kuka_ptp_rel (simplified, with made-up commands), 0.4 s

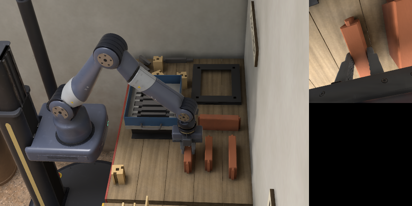R joints 11 43 83 0 54 -102, 535 -91 64, 0 0 -100, 100 1 0, 28. Torso joints 410. Base. Camera 642 -1259 1465, -13 71 -69, 99 11 -8

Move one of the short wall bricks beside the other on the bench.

PTP_REL {A1 0.06, A2 0.13, A3 0.04, A4 -0.04, A5 -0.10, A6 -0.04}
GRIP(43.8)
